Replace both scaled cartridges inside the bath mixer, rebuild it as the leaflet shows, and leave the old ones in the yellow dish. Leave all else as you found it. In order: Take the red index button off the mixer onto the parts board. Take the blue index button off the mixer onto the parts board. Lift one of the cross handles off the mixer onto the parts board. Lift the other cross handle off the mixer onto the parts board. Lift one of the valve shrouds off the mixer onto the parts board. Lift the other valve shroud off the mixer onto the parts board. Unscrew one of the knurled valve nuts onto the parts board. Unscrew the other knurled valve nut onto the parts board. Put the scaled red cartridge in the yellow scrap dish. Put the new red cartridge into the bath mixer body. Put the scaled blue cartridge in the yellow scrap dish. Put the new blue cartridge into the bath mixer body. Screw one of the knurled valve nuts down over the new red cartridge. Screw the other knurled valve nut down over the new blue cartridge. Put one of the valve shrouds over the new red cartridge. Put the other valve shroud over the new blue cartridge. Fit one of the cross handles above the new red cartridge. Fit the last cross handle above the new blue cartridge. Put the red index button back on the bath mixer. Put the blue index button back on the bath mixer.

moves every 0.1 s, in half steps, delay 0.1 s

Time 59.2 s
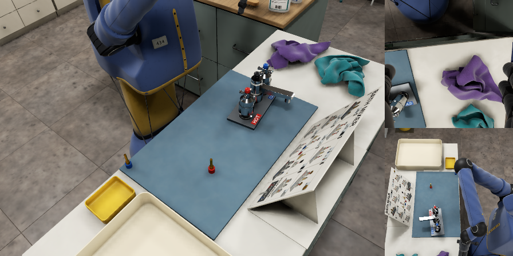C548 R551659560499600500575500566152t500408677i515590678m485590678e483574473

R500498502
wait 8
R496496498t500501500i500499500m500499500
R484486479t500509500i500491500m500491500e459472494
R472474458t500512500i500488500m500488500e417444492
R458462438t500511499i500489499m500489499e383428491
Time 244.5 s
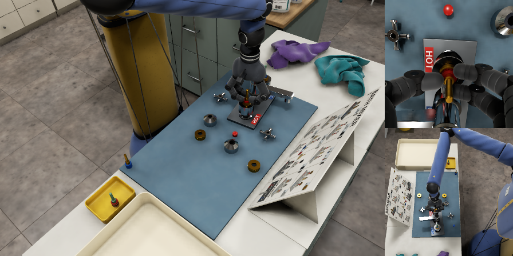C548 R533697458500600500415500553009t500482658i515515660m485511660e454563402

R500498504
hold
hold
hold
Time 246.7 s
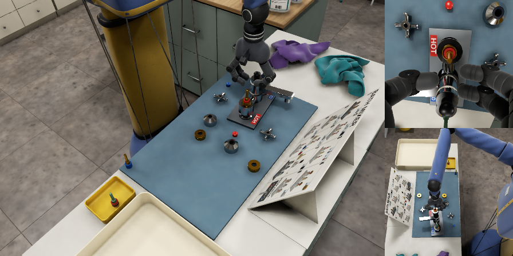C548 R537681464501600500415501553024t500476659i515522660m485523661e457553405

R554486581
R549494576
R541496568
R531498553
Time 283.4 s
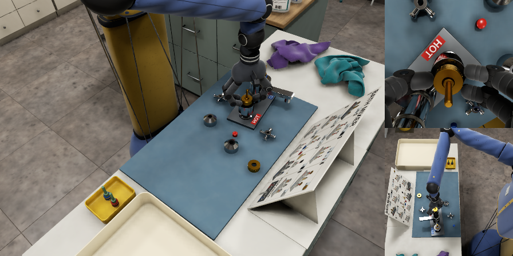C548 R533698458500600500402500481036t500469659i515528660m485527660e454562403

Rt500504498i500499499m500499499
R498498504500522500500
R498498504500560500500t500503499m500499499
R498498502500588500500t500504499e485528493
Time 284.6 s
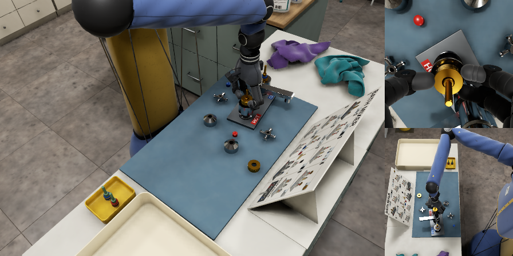C548 R533698458500600501466499594031t500471658i515524659m485524658e450573401

R499498506500478500500t500498500i500503500m500502500
R499498506500434500500
R500498504500412500500
R500498504500406500500e508476503
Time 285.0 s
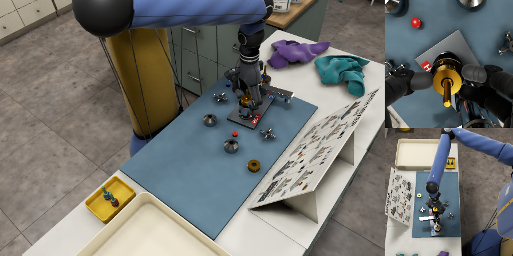C548 R533698458500600500456500590035t500468659i515526659m485525659e450573401

R502498504500404500500
R502498504500404500500
R500496504500404500500e504476502
R498496502500404500500
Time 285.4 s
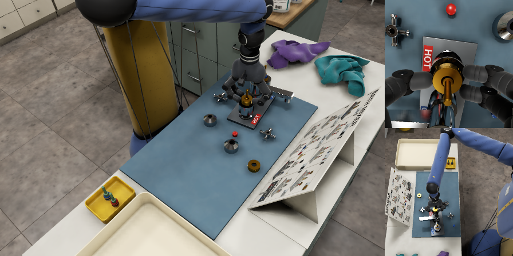C548 R533698458499600500407499538036t500468659i515527659m485526659e453568402

R498496502500410500500t500504499i500498501m500498501
R500498502500442500500t500503500i500497502
Rt500503500i500497501m500498501
Rt500504499i500501500m500501500
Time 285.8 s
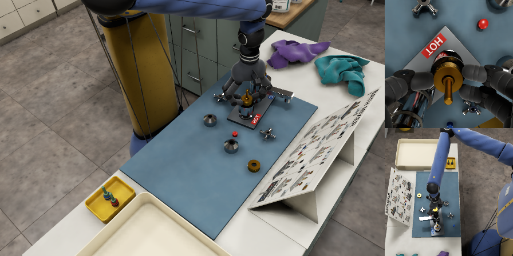C548 R533698458500600500403500478033t500470659i515526660m485525659e454563403

R498498504500506498500t500506498i500500498m500500499e496498498
R498498504500538498500t500507497i500498498m500498499
R498498502500576500500
R498498502500594500500t500507497i500497499m500497499
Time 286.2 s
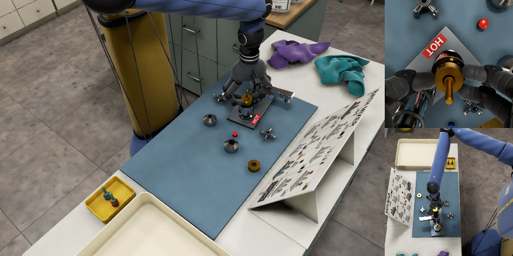C548 R533698458500600500401500488031t500471659i515526659m485524659e454563402

R496498500500598500500e489530493
R496498502500598500500i500497500
R496498502500598500500m500499500
R494498503500598500500e487526495
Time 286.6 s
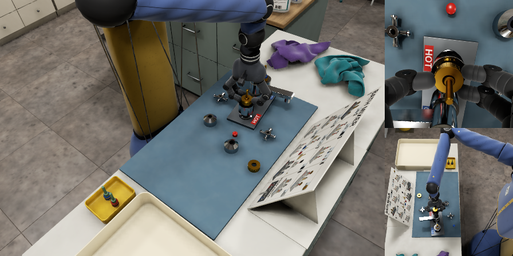C548 R533698458500600500417500556030t500472659i515525659m485523659e452569401

R494498503498598500500
R496498504498586500500t500505499i500499500
R497498506500550500500t500501500i500500499m500499500
R497498506500504500500t500499500i500501500m500501500
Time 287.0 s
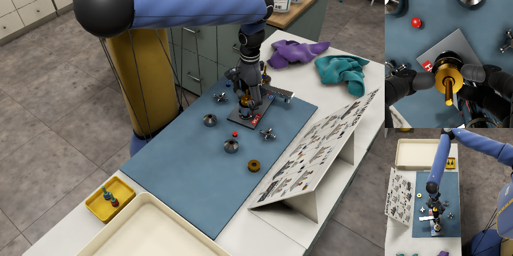C548 R533698458500600500472500596030t500471659i515524660m485523659e450574401

R496498504500454500500t500498500i500503500m500502500
R498500504500420500500t500498499e506482499
R500500504500406500500m500502499
R502498504500404500500
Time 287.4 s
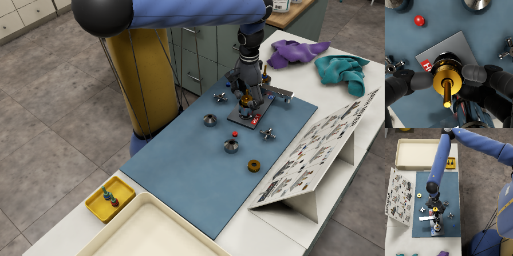C548 R532698458500600500448500586035t500468659i515526659m485525659e450572401

R502496504500404500500m500501500e508474503
R500496504500404500500t500501500
R500496504500404500500t500501500
R498496502500406500500e506476503
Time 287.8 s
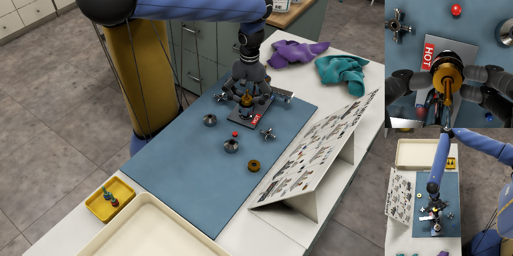C548 R533698458500600500404500529036t500468659i515527659m485526659e453567402

R498498502500424500500t500507500i500496501m500497501
R500498502500462498500
Rt500502500i500501501m500501501
Rt500502499i500501499m500501500
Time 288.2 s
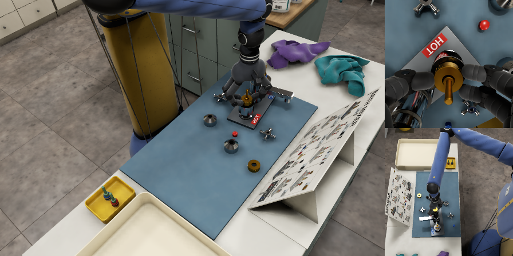C548 R533698458500600500403500477031t500471659i515525660m485524660e454563403

R498500502500520500500t500504498i500499498m500499499
R498500504500558500500t500505497i500497498m500497498
R498498502500588500500e492524497
R498498500500598500500t500506498i500496499m500497499
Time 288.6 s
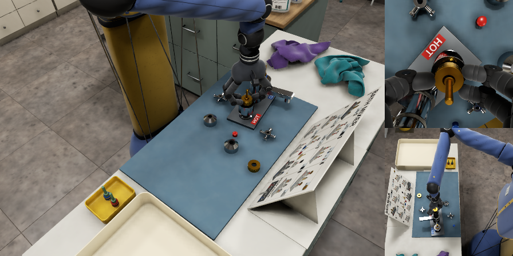C548 R533698458500600500400500495030t500472658i515525659m485524659e453565402

R496498502500600500500
R496498502500600500500
R496498502500598502500e492528497
R496500504500598502500
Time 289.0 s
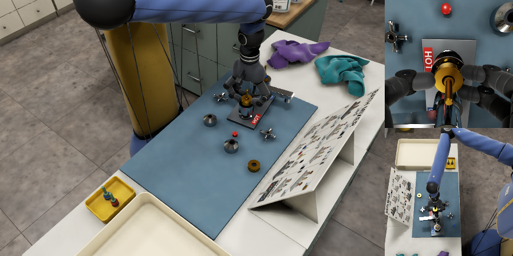C548 R533698458500600500423500563029t500471659i515524659m485522659e451570401

R496500504498598500500
R494498505498570500500i500498500e490520497
R494498505500530500500
Ri500499500
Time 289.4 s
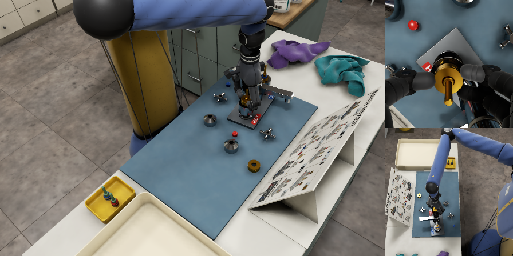C548 R533698458500600500476500597029t500471659i515523659m485523659e450575401

hold
R500498502500500500500
hold
Rm500497499
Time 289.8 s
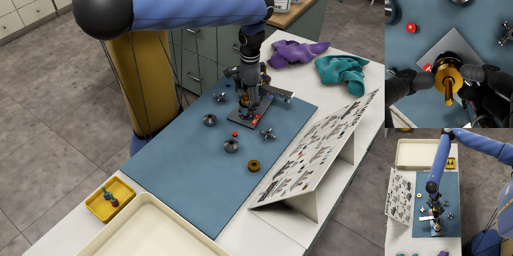C548 R533698458500600501478499598029t500472659i515524659m485523659e450575401

R498498504
hold
R500498502500500500500
hold
hold
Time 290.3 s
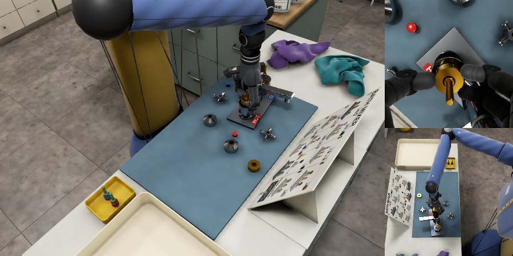C548 R533698458500600501478499597029t500472659i515524659m485523659e449575401

hold
R499498506t500503498m500498499e504492502
R497500506498496500500t500501500i500499500m500499500e506480501
R497500506498462500500t500499500i500501500m500501500
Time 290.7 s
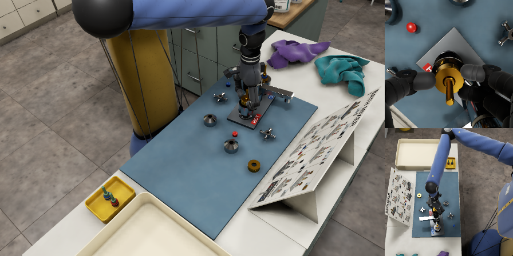C548 R533698458500600501477499597029t500472659i515524659m485523659e450574401

R497498506498424500500t500498500i500503500m500503500
R499498506500408500500t500498500i500504500m500504500e506480501
R500498504500404500500
R500498504500402500500e508474503
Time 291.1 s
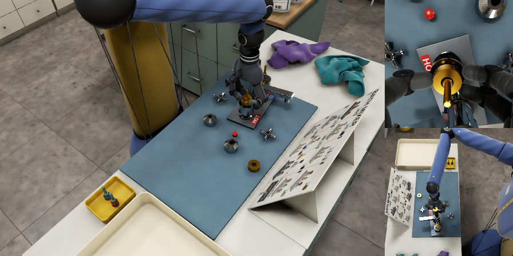C548 R533698458499600500430500572036t500468659i515527659m485526659e452569401

R500498504500404500500
R500496504500404500500
R500498504500404500500t500501499e504474502
R500496502500416500500t500504500i500496501m500496501
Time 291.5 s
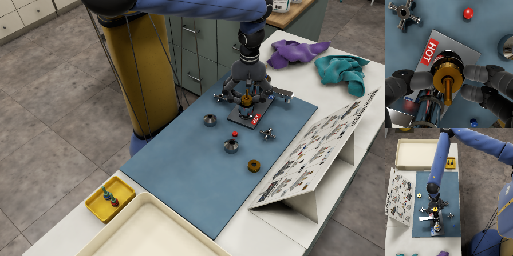C548 R533698458500600500400500497037t500468659i515528660m485527659e455562403

R500496502500454500500t500503500
Rt500501500i500499500m500500501
Rt500503499m500501500
R500500502500514500500t500505498i500499499m500500499
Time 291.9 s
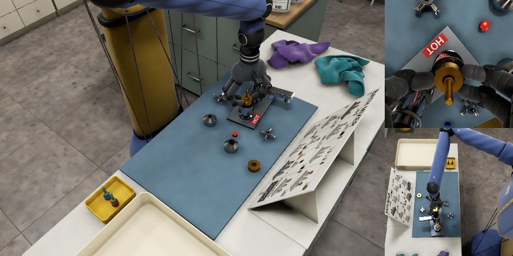C548 R533698458500600500403500477033t500470659i515526660m485525660e456560403

R500500504500550500500t500506497i500497498m500498498
R498498502500584500500e485526493
R498498502500596500500t500506498i500496499m500497499
R496498502498598500500
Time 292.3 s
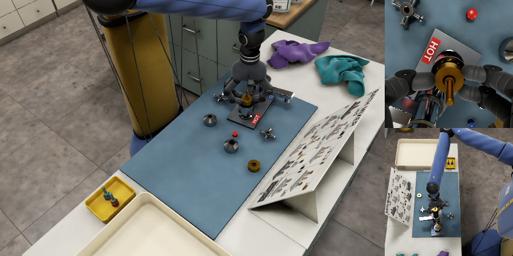C548 R533698458500600500402500519031t500471658i515525659m485524658e454563402

R496498502498598500500e487526493
R496498502500598500500
R496498502500598500500
R496500504500598500500e490530497
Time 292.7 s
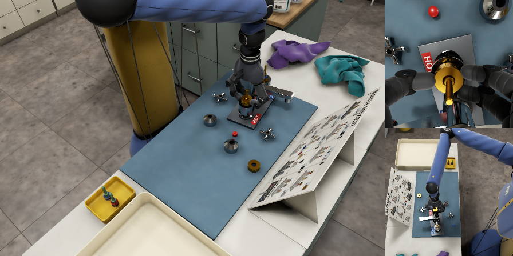C548 R533698458500600500447500585029t500471658i515524660m485523658e451570401

R496500504498574500500t500503499i500499500
R497500506500536500500t500500501i500501500
R497500506500488500500t500498500i500502500m500501500
R496498504500442500500t500498500i500503500m500503500
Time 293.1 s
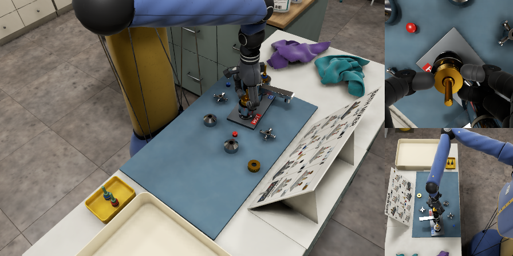C548 R533698458500600500477499597031t500470659i515524660m485523659e450572401

R498498504500414500500
R503498506500406500500e510474503
R502498504500404500500
R502496504500404500500
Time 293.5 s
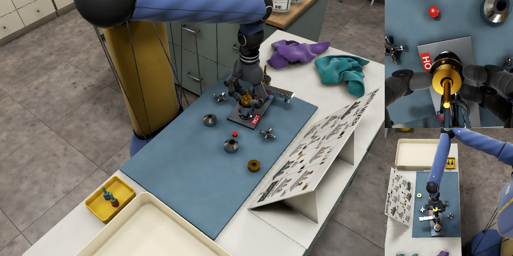C548 R533699458500600500424500564036t500468659i515527660m485526659e452569401

R498496502500404500500t500501499e506476503
R498498502500404500500
R500498502500406500500t500503499i500499500m500500501e511474505
R500496502500434500500t500504500m500501501
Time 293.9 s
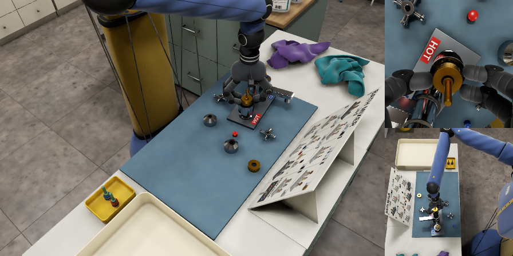C548 R533699458499600500400499497035t500468658i515527660m485526659e454563403

R500498504t500505499i500498499m500499500
R498500504500496498500t500506498i500497499m500497499
R498498502500502498500t500506498i500497499
R498498502500532500500i500496499m500497499
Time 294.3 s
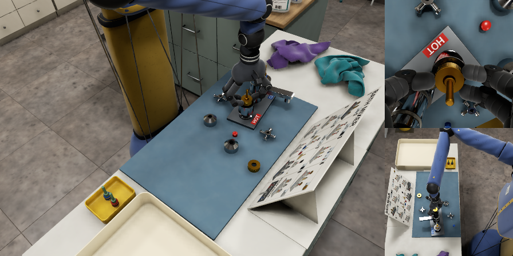C548 R533698458500600500403500476031t500471658i515525659m485525659e455560403

R498498504500570500500t500506498
R498498504500592500500m500498500e485530493
R496498502500598500500
R496498504498600500500
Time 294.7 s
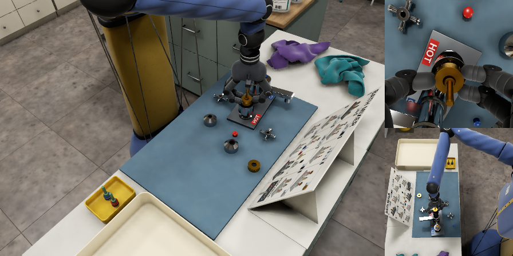C548 R533698458500600500404500527030t500472658i515525659m485523659e454564402

R496498504498600500500e489528495
R496498504500598500500
R496500504500598500500
R496500504500592500500t500505499e490530497
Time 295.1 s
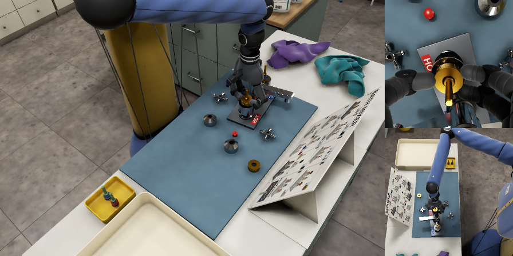C548 R533698458500600500447500585029t500472658i515524659m485523659e452569401

R497498506500558500500t500502500i500499500m500499500
R497498506500514500500t500499500i500501500m500501500
R497500506500464500500t500498500i500503500m500503500
R496500504498426500500t500498499e508482501
